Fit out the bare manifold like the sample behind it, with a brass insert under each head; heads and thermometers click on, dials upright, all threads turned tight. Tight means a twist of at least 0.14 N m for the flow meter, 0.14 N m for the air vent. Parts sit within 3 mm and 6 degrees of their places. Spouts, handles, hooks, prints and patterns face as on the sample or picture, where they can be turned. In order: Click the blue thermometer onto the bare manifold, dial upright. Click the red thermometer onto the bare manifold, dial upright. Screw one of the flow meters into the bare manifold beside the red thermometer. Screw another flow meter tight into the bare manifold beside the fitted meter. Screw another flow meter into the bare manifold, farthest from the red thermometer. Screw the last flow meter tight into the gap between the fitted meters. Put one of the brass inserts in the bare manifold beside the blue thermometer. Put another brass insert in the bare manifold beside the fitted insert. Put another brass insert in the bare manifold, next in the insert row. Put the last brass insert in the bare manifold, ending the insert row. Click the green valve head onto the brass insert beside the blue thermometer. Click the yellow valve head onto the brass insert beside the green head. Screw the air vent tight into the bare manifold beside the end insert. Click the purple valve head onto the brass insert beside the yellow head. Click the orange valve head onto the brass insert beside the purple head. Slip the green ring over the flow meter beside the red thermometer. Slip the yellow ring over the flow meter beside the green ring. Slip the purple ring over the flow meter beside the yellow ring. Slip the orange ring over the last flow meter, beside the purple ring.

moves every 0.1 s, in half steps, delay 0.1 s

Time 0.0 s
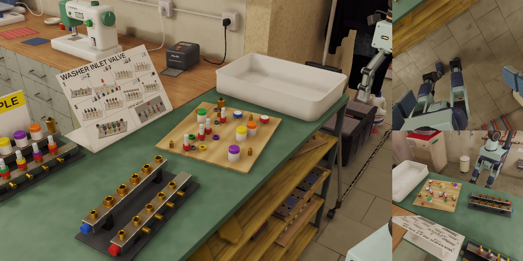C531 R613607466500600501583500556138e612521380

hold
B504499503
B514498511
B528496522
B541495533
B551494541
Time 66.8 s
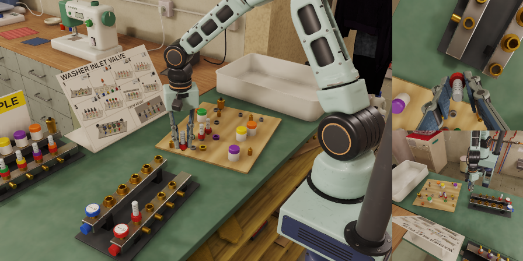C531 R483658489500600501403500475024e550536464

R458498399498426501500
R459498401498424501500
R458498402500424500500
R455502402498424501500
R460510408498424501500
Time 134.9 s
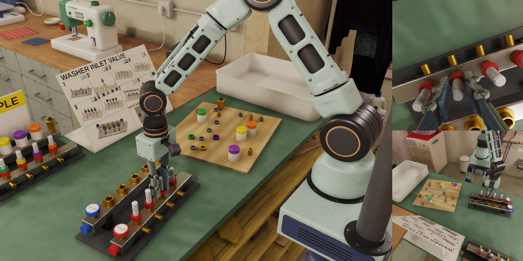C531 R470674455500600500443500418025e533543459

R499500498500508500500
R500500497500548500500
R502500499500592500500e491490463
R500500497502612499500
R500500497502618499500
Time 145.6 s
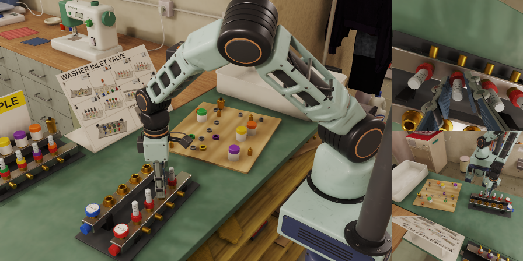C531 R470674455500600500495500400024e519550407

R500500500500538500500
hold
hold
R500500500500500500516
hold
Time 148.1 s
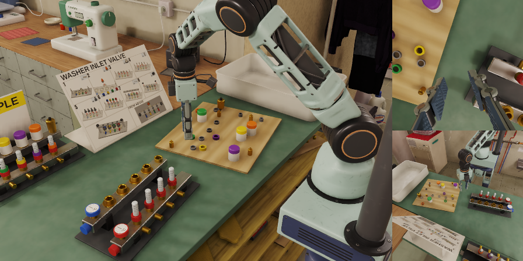C531 R489657508502600501518501402040e521545435

R535506599500472500500e495524571
R537508601500470500500e496528572
R537508601503470500500
R537508601502472499500
R537508601502472499500
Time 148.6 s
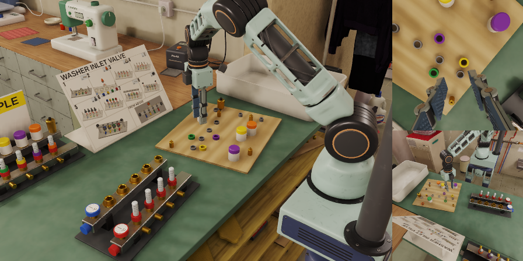C531 R500659539502600502547501411040e521554460

R535508599503470500500
R537508601503470500500
R537508601502472499500
R535508602502472499500
R535510602503470500500
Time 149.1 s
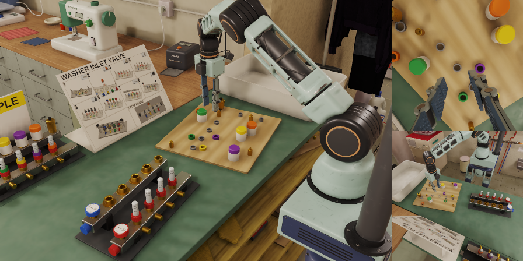C531 R509661563503600503567500426040e525563477

R537514601503470500500
R532520589500472500500
R527526577502472499500
R519530552503476500500
R508528528503482500500
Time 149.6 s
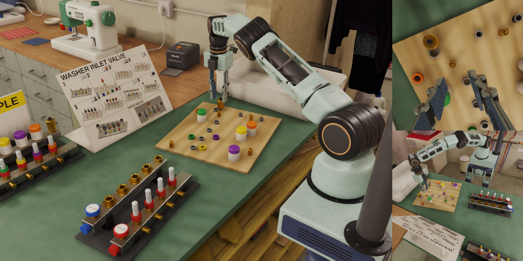C531 R517666587503600504585499447040e536582499

R502516511503490500500
hold
hold
R498498501500500500500
R498500501
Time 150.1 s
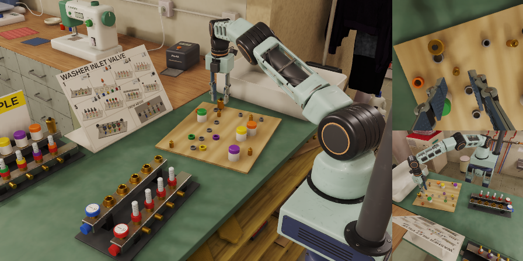C531 R518669589503600505588500452040e538586502

hold
R500502500500500500492
R498514501
R498532501502500499500
R498546504
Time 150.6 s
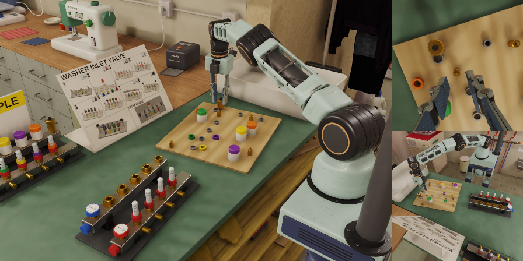C531 R518671590503600505588500452032e538588502

R497552503
R500546503
R500532500
R500516500
hold
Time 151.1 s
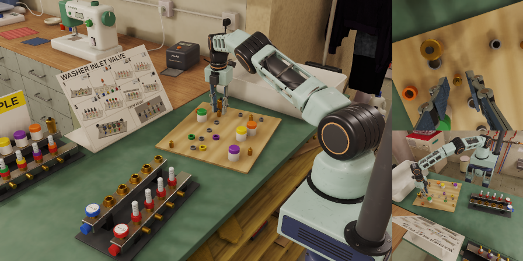C531 R518682590503600505588500452032e538594503

hold
hold
R500498500500500500468
hold
hold
hold
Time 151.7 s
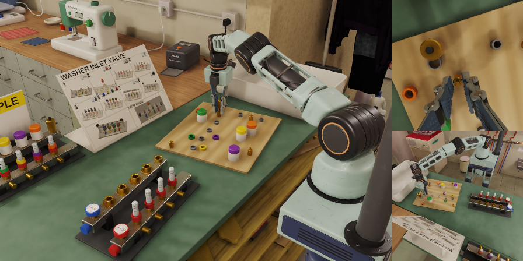C531 R518682590503600506588500452016e538594503

hold
hold
R500490500
R500474500
R494458490
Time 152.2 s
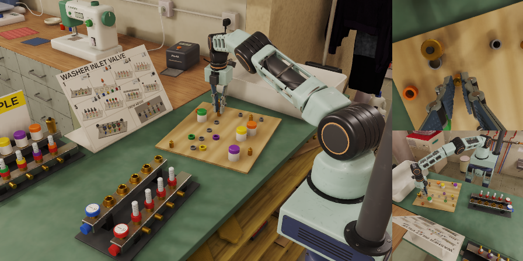C531 R518681590503600506588500452014e538593503

R485448473
R474450451502498499500e461432452
R463462429502496499500e451426437
R452472414499496498500e456428427
R448478410499496498500e460438429
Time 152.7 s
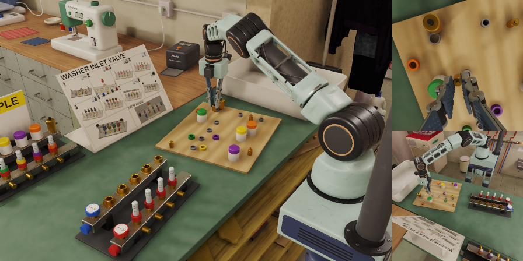C531 R511669578503600507589501454014e531578493

R449482407
R449484407499496498500
R449486407
R448486410497496500500
R447486408
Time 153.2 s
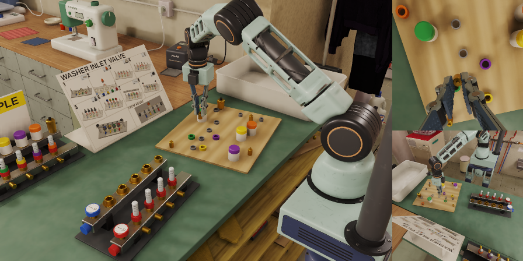C531 R497665553503600507590500457014e522562473

R447486405497496500500
R449486407
R448486410500496500500
R447486408e489480433
R447484408499498498500
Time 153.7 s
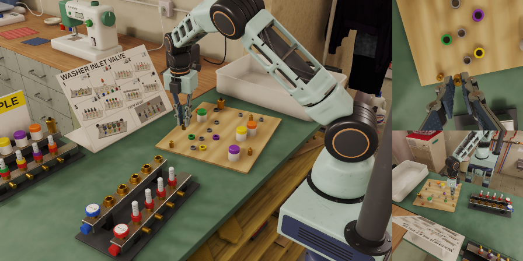C531 R482661527503600507592500460014e519553455

R447484408499496498500
R450486408
R449486407500496500500
R447486408500496500500
R447488408
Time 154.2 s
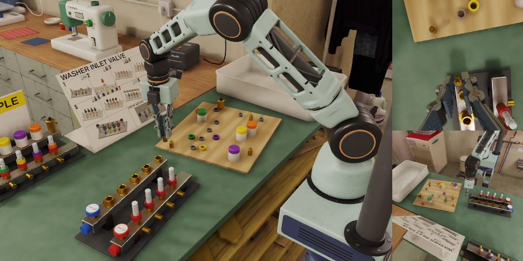C531 R468657502503600507593500463014e518549439

R448486410497496500500
R450486408
R447486408500496500500
R447486408500496500500
R447486408e494510453
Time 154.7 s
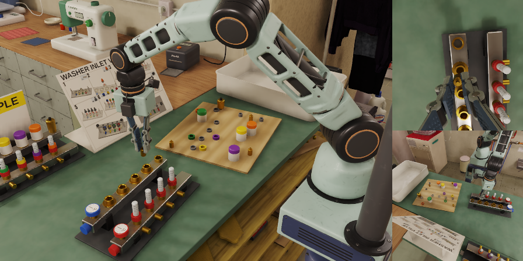C531 R454653476503600507594499466014e517548426

R447486408498496501500
R446490407
R451496413500496500500
R455504420500496500500
R465514438
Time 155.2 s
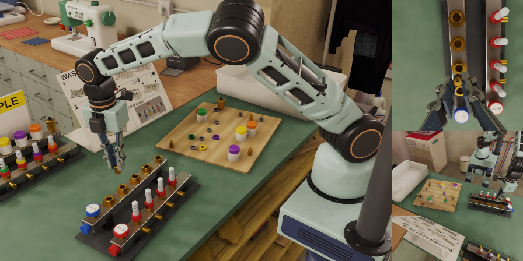C531 R440651452503600507595499469014e515552415

R479522463498498501500
R490520482
hold
hold
hold
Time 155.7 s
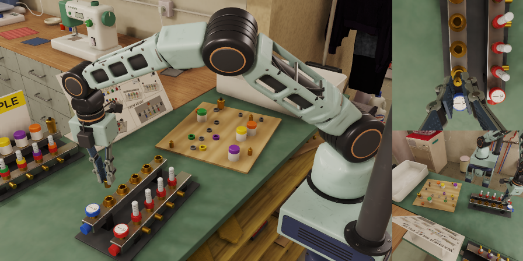C531 R436655444502600506596500471014e512556411

hold
hold
R499518496
R498534491
R496540493
R499532496500498500500
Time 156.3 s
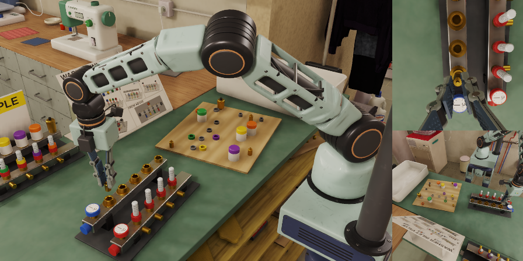C531 R436659443503600506596499470014e510558411

R500526497
R502522499
R500520500
R498518501
R500512500
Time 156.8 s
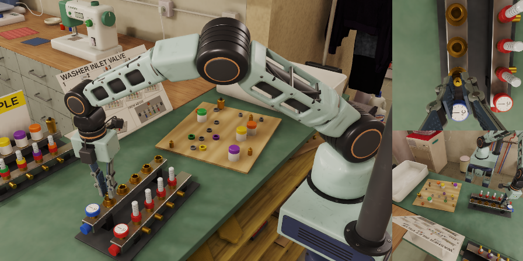C531 R435666442502600506596499471014e509561411

hold
hold
R500502500500500500517
hold
hold
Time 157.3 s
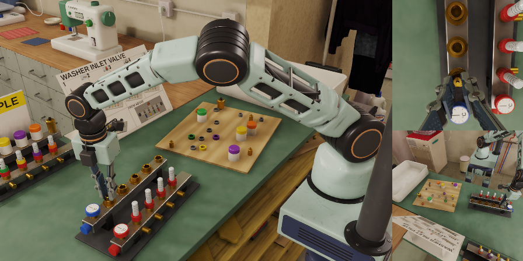C531 R435667442502600506596500471016e509561411

hold
hold
hold
R498490501
R498472501
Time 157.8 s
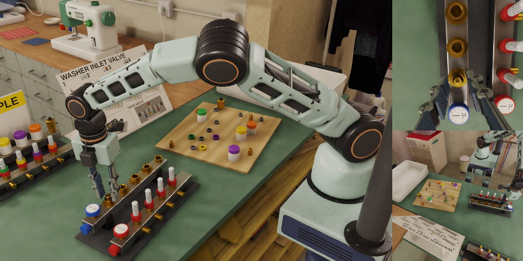C531 R435667442502600506596500471032e509561411

R505458512
R513454531
R524464556497500500500
R532484580e510480533
R537500595e504488539
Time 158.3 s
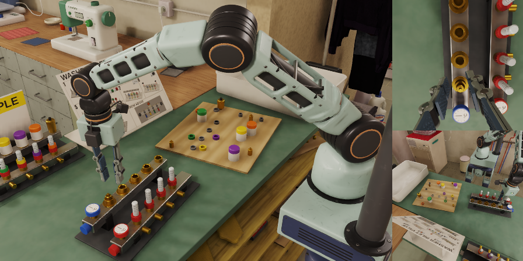C531 R439657451502600505596500471032e512555414

R541508599498500501500e502492546
R541510599
R541512602498500501500
R539514601
R539514601
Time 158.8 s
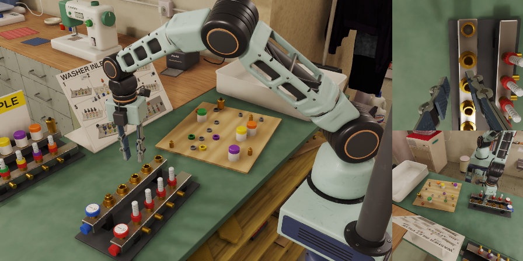C531 R450660479501600504596500471032e513553427

R540512598498500501500
R540512598
R541514599
R540514598499500498500
R540516598497502500500
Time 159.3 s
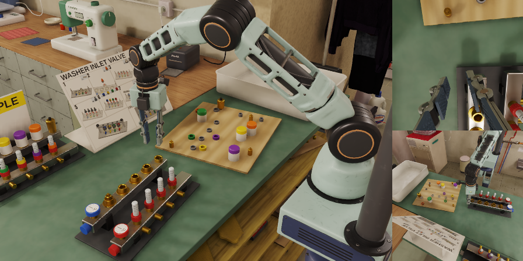C531 R461664506501600502596500471032e513556443

R539520601
R537526595
R532532580
R524538558500500503500
R512538532e495526525
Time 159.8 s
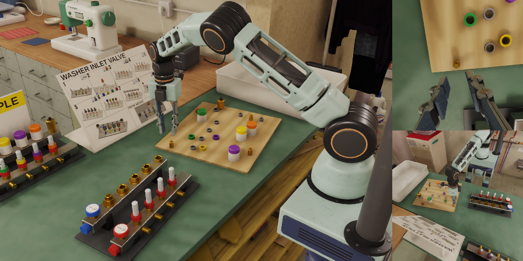C531 R471672532500600500596500471032e514566464

R505526512
R501512502
R500502500500500500500
hold
hold
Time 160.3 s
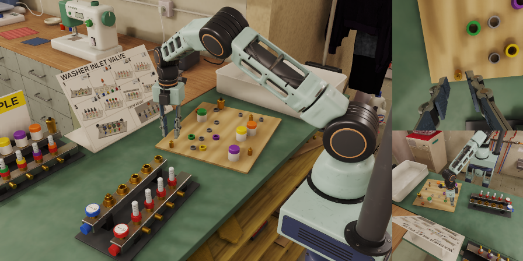C531 R472675534500600500596500471032e513568466

R500508497
R500518497
R500526497
R499528498
R499524498
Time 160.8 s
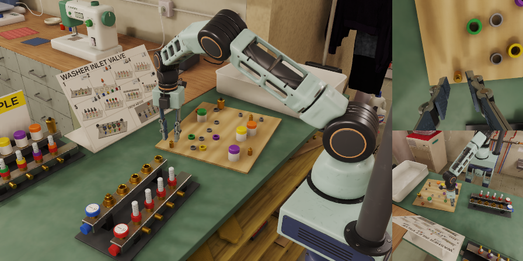C531 R472680533500600500596500471032e512569466

R500518500
hold
R500502500
hold
hold
R500500500500500500468
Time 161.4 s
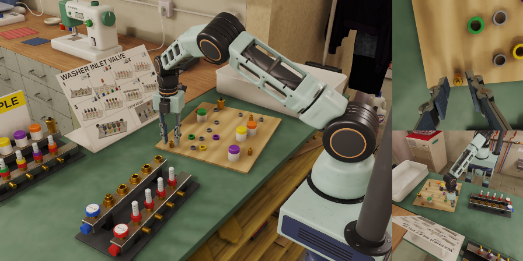C531 R472683533500600500596500471032e512571467

hold
hold
hold
hold
hold
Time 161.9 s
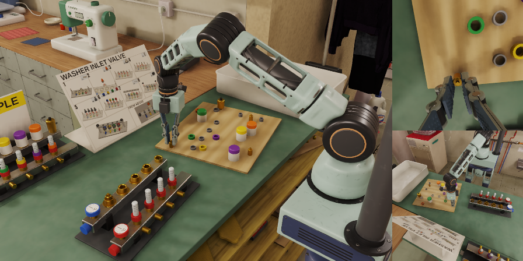C531 R472683533500600500596500471015e511571467

R500498500
R500482500
R499462498
R498446491
R493438480
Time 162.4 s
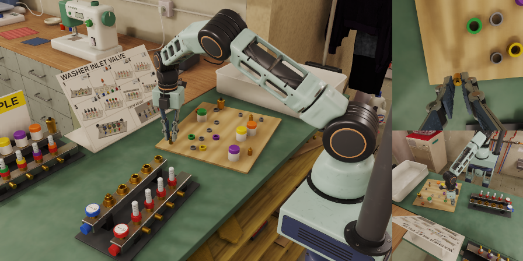C531 R472677533500600500596500471014e512569466

R484442453
R474452430
R467462412
R464468404
R462472401e496474432
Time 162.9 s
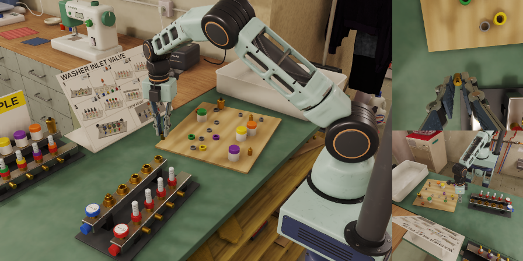C531 R465664516499600501596501471014e514558454

R463474402
R463476402
R463476402
R462476401
R463476399
